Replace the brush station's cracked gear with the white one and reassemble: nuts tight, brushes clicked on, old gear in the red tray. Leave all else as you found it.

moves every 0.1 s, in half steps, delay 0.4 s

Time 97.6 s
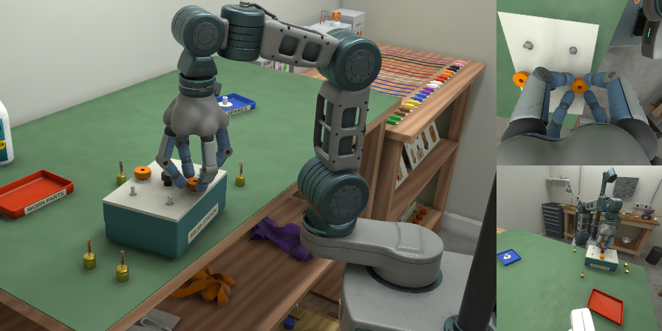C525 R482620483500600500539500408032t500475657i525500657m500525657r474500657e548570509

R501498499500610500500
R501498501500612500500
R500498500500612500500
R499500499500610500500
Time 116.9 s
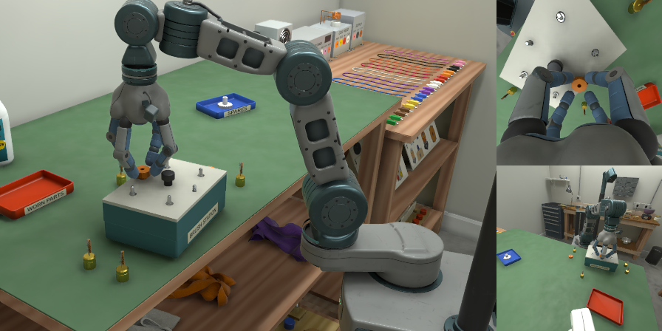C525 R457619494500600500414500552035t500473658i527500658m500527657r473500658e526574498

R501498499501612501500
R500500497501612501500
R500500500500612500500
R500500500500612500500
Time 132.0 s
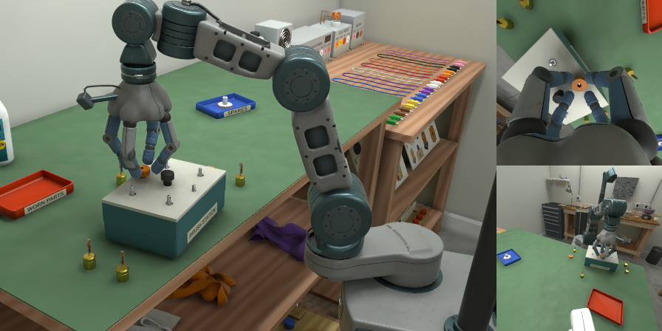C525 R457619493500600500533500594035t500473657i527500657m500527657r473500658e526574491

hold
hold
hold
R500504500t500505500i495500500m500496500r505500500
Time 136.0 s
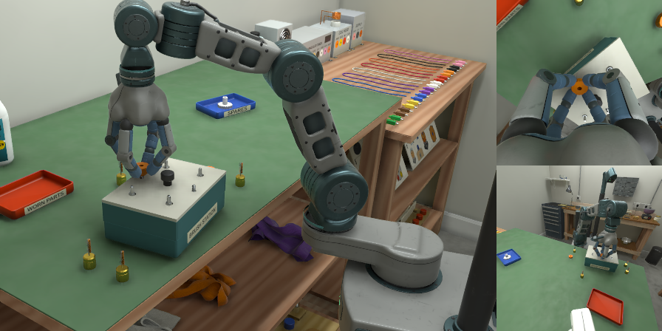C525 R456620493500600500597500478022t500480657i521500657m500521656r480500656e523576508

R500450514499518504500
R500456534499532504500
R497478554499544504500
R494496579500548503500t500514493m499480490r519500490
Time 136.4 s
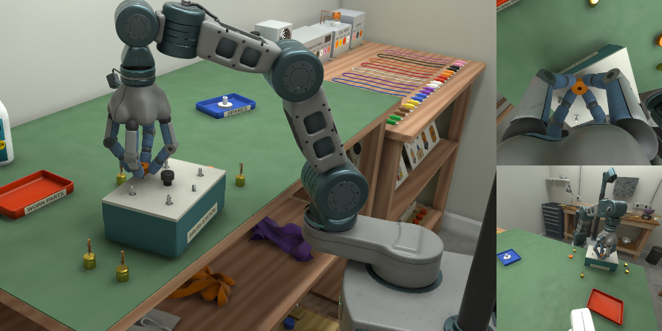C525 R456620493500600500599500488022t500480657i521500657m500521656r480500656e523576509

R494508596499548501500
R493518603500550500500
R493522600500550500500
R494522582499548499500
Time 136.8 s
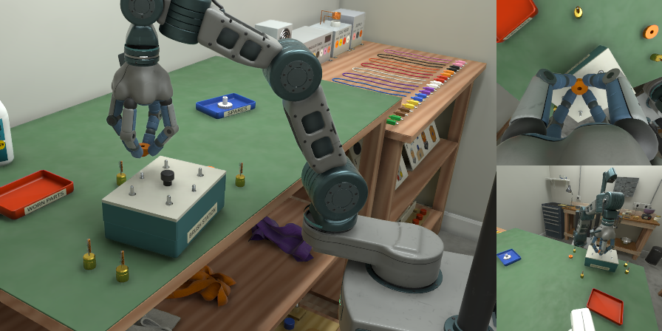C525 R456612500497600500594503467022t500480657i521500657m500521656r480500656e523576510

R497520562500548497500
R497520548500548497500
R496520544500548500500
R497522548500550500500
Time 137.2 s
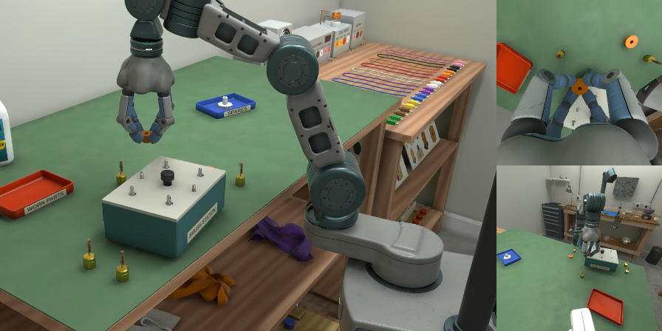C525 R454615521497600500576503435022t500480657i521500657m500521656r480500657e524576519

R498528552500550500500
R497550542499548499500
R498572527500548497500
R499582513500548497500
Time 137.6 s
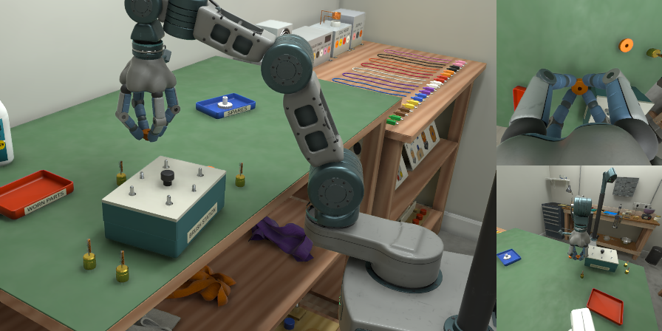C525 R454620533498600500548501412022t500480657i521500657m500521656r480500657e523577523

R500578503500544500500
R501558499500528500500
R501534499
R501514499
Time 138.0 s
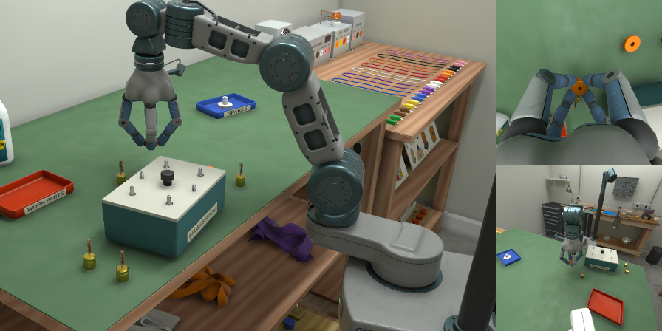C525 R453630542500600500513500401022t500480657i521500657m500521656r480500657e522577526

R500504500i480501490m499480489r519501490
hold
R500502500500500500500
hold
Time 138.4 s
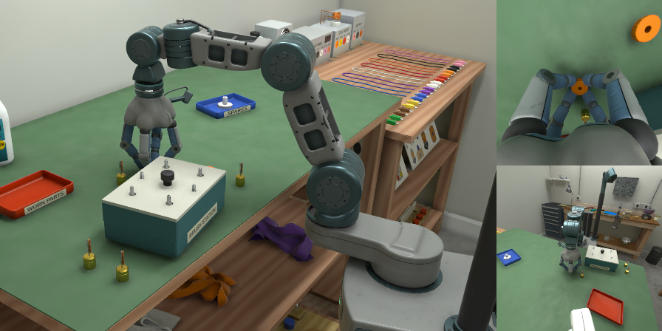C525 R453643542501600500491500400022t500480657i521500657m500521656r480500657e523577526

Rt500511495i484501493m499485493r514501493
Rt500504499i495500498m500495498r505500498
R500500500t500499500i501500500m500501500r499500500
Rt500497500i503500500m500503500r497500500
Rt500495500i505500500m500505500r495500500
Rt500491500i509500500m500509500r490500500
Ri507500500m500507500r492500500
Ri504500500
R501476496500504500500t500499500i500500501m500501500r499500500
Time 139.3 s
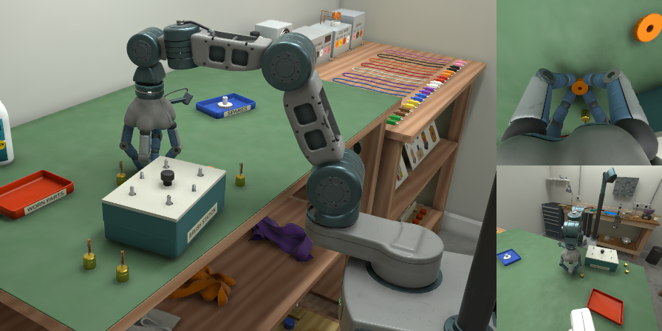C525 R453643542500600500491500400026t500478657i524500657m500523657r478500657e523577525

R503434489500514500500m500500501r500500501
R507406476500526500500i499500500
R513404456500536500500
R516418448500542500500
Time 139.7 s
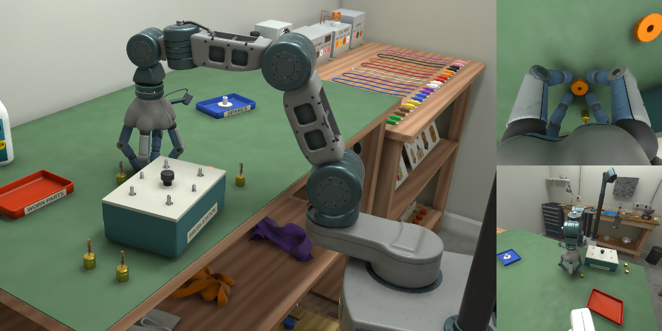C525 R453643542500600500491500400043t500469657i531500657m500531657r469500657e523577525

R514434449500544500500
R517450443499546499500
R521462422499546499500
R529470404500544500500
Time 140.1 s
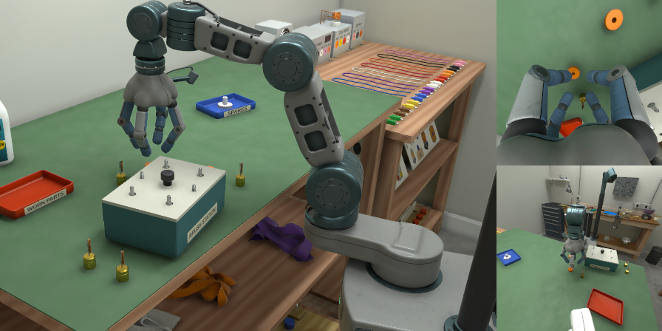C525 R455627537500600500474500403043t500469657i530500658m500531658r469500658e524576522

R531474398500544500500
R529482404499546499500
R526492410499546499500
R526504410499544499500
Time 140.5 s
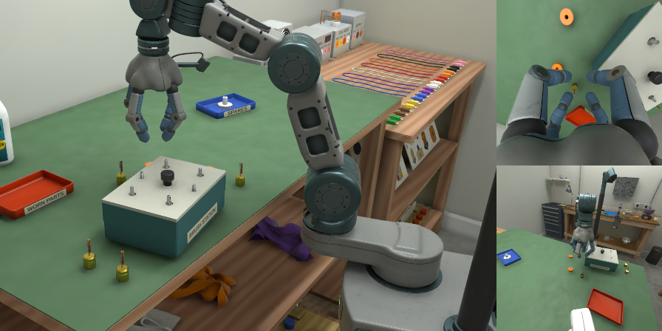C525 R459615524500600500443500417043t500469657i530500657m500531658r469500658e526574515

R529516407500544500500
R523520427500534500500
R510512465499518499500
hold
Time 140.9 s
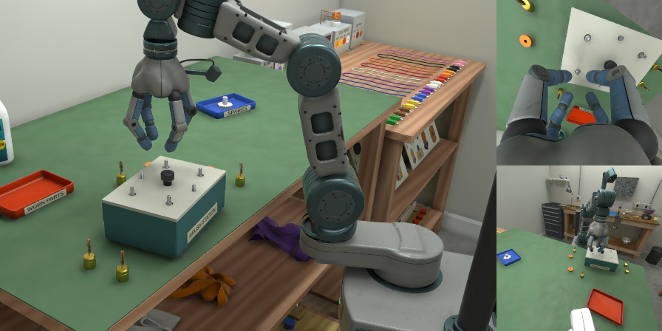C525 R465611503500600500419500441043t500469657i530500657m500531658r469500658e533572504

R500500503
hold
hold
hold
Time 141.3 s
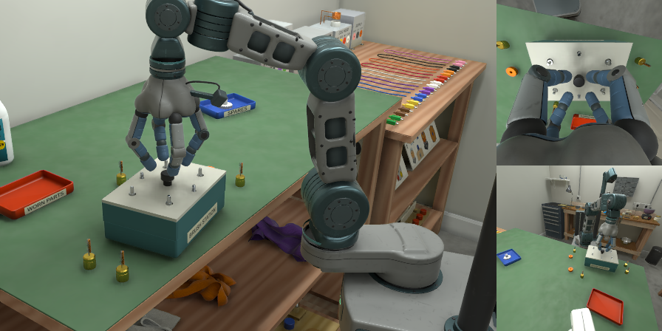C525 R469614488500600500408500462043t500469657i530500657m500531658r469500658e538571497

hold
hold
R499520501t500504501i495500500m500495500r506500500
R497538503
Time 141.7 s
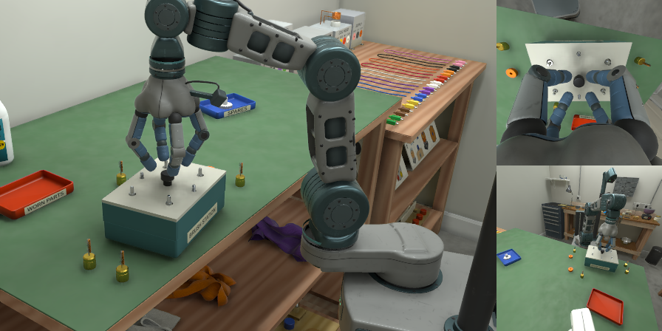C525 R469614488500600500408500462043t500469657i530500657m500531658r469500658e538571497

R497534503t500505500i495500500m500495500r506500500
R499520501t500506500i495500500m500495500r506500500
R500510500t500506500i495500500m500495500r506500500
Rt500506500i495500500m500495500r506500500
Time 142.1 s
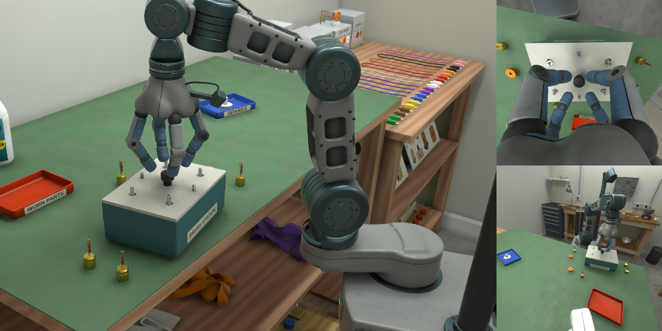C525 R469616488500600500408500462041t500470657i529500657m500530658r471500658e538571497

Rt500506500i495500500m500495500r506500500
Rt500506500i499500500m500495500r501500500
Rt500502499i498500499m500498499r503500498
Rt500508495i487500493m500487493r515500492
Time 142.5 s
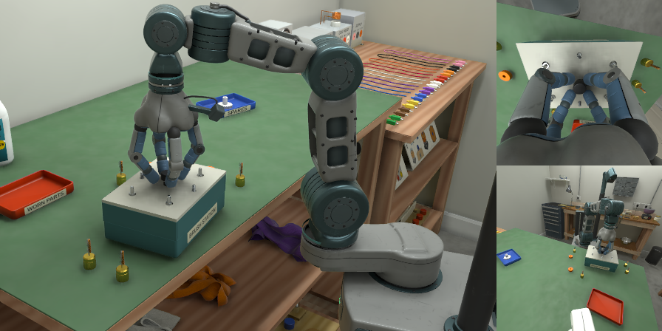C525 R469621489500600500408500462027t500477658i523500657m500523658r478500658e539571498

Rt500515491i476500487m500476486r525500486
Rt500520488i470500482m500470481r531500481
Rt500519489m500471482
hold
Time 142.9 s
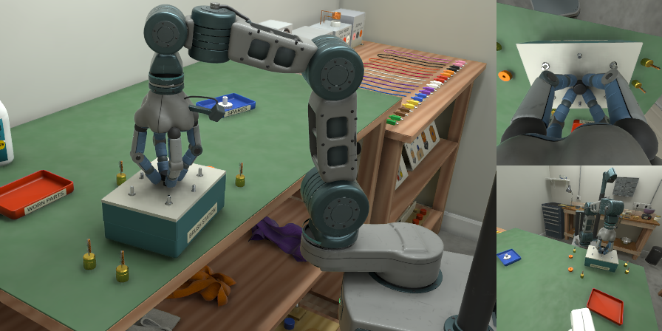C525 R469621489500600500408500462021t500481658i521500658m500521658r481500658e539571498

R501494501r529500482
R504466507
R510438516501500501500
R521442533501502501500
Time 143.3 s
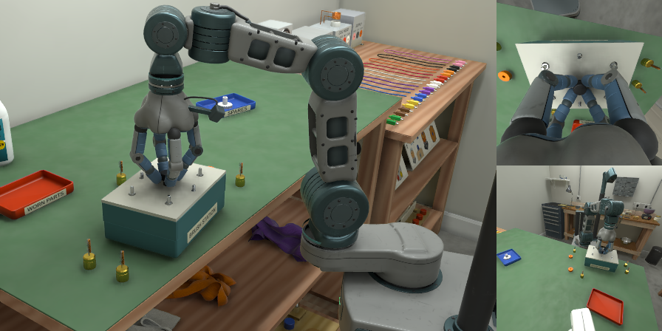C525 R469621489500600500408500462018t500482657i519500657m500519657r482500657e539571498

R532464552
R544482569500502500500
R552492581499504499500e549498521
R556498588
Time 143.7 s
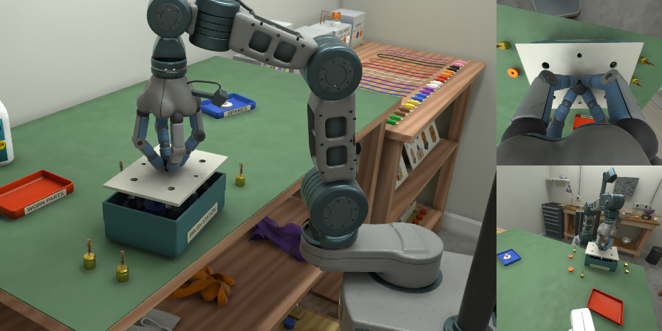C525 R470613491499600500408499462018t500482657i519500657m500519657r482500657e539571498

R555500586501502499500
R555502586501504499500
R555504586
R555510586501504499500
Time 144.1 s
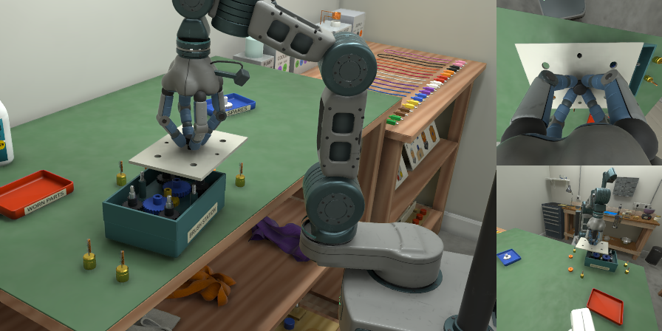C525 R480610506499600499407499464018t500482657i519500657m500519657r482500657e546570503

R555516586
R555520584500502500500
R555522584500504500500
R553522585
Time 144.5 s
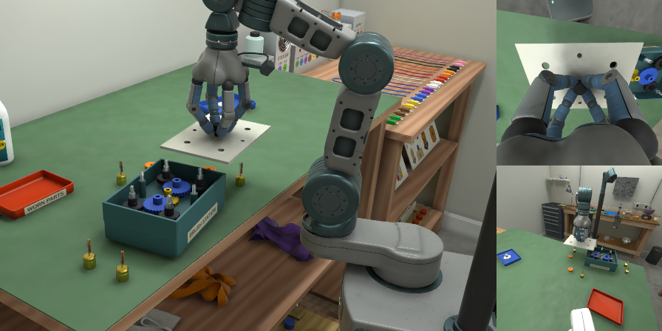C525 R492611525500600500406499466018t500482657i519500657m500519657r482500657e557571508

R552524584501502499500
R552528581501504499500
R549536575
R538552558
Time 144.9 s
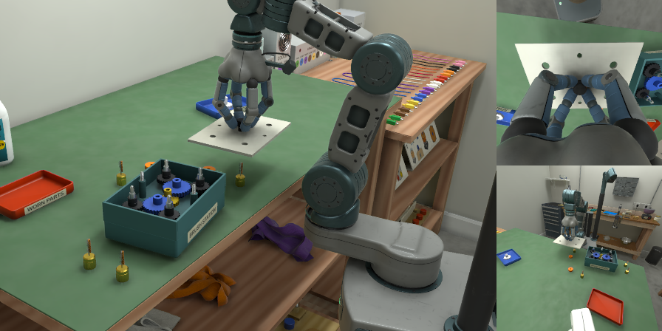C525 R504615543499600500405499468018t500482657i519500657m500519657r482500657e564572511

R522568537501504501500
R510576516
R503574503500504500500
R500554500
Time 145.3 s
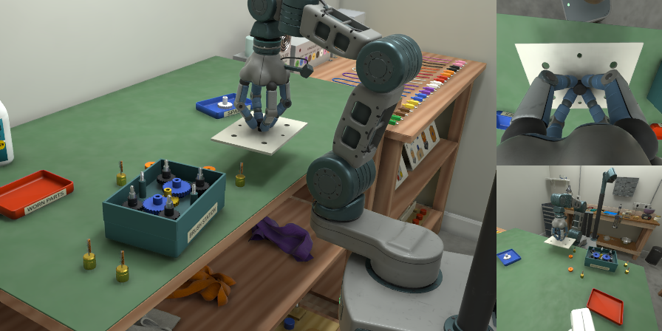C525 R514623560500600500405500470018t500482657i519500657m500519657r482500657e568572515

R499532499
R499514499
hold
hold
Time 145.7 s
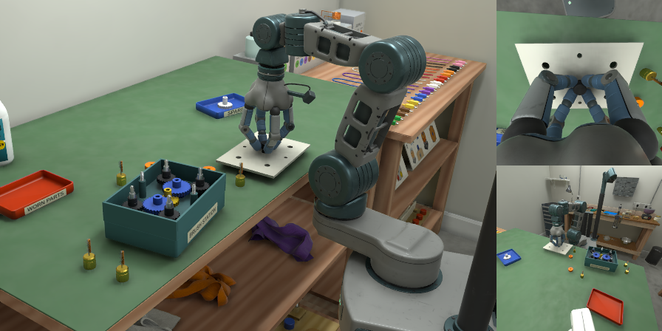C525 R517639563500600500404500472018t500482657i519500657m500519657r482500657e570573515

R500500500t500509495i485501492m500484492r516501492
Rt500501500i499500500m500501500r499500500
Rt500498500i502500500m500502500r498500500
R500500500t500496500i504500500m500504500r496500500
Rt500490500i510500500m500510500r489500500
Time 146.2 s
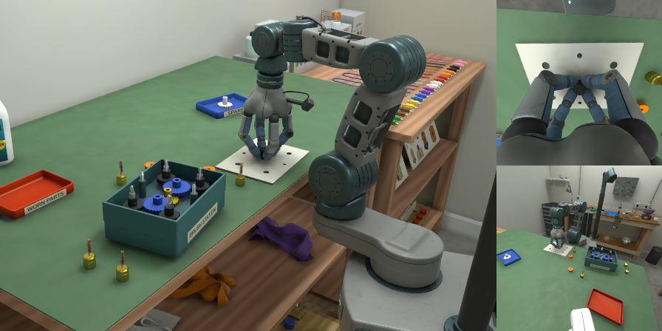C525 R516641563500600500404500472019t500482657i520500657m500519657r482500657e570573515

Rt500489500i511500500m500511500r488500500
Ri507500500m500507500r492500500
Rt500497500
R499494499t500504500i495500500m500495500r506500500
R494464491500494500500t500511500i489500500m500489500r510500500
R486430480500488500500t500503499i494500498m500493498r507500498
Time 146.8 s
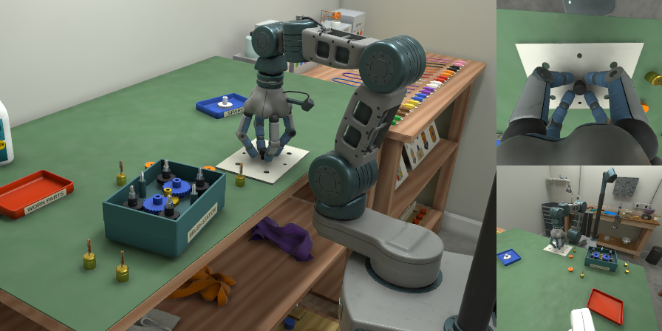C525 R516641563500600500404500472038t500472657i529500657m500529658r472500658e570573515

R470428456500480500500t500502500i497500500m500497500r504500500
R455446432500472500500t500503499i495500498m500495498r506500498
R444460418500468500500t500512496i484500493m500484493r516500493e484498487
R441468412500466500500t500503501i497500501m500498501r501500501
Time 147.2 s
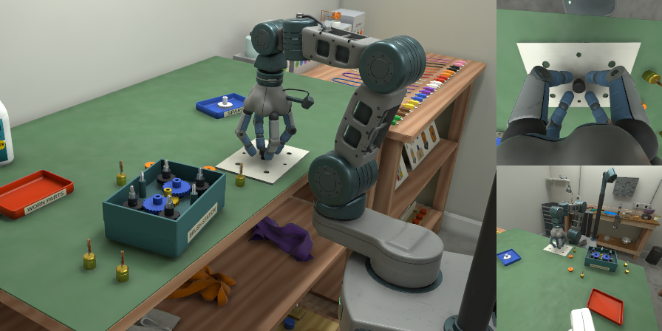C525 R516638563500600500404500471034t500474657i527500657m500527658r474500658e570573514

R440470411499466499500t500503499i494500498m500494498r507500497
R440470411499466499500t500497503i506500504m500506504r493500504
R440470411499468501500t500498501
R440472408499468501500
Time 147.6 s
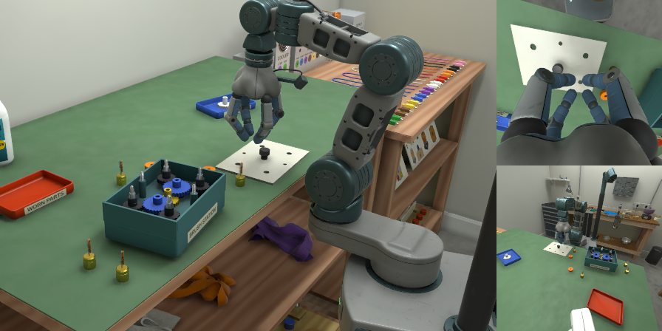C525 R507625550499600501411500454019t500480656i518500655m500518655r483500655e569573513

R441470409500466500500
R441472412500466500500r499500500
R445482419499468501500
R451494428499468501500
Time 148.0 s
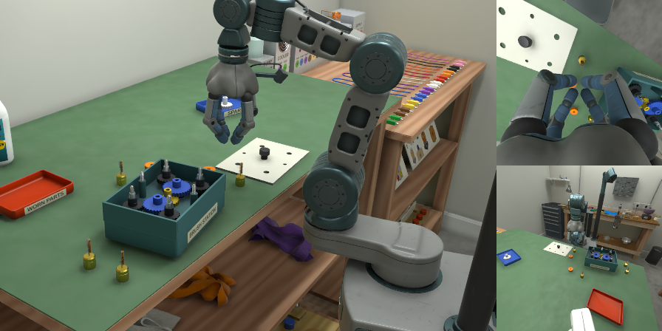C525 R494619531500600501425500433019t500480657i518500656m500518657r482500657e562571511

R451508425499468501500
R447522421499468501500
R462520445499480501500
R486508480
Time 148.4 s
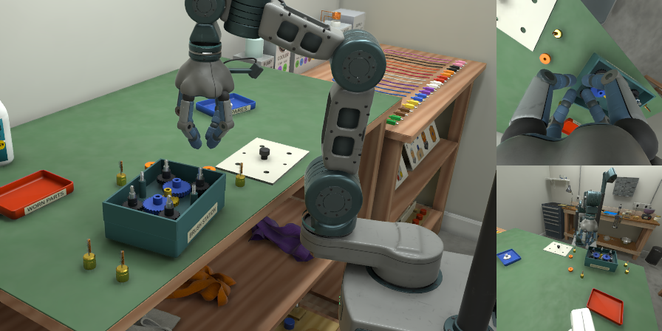C525 R482613512500600501444501417021t500480657i520500657m500520658r480500658e551570509

R501498501499500501500
hold
hold
hold
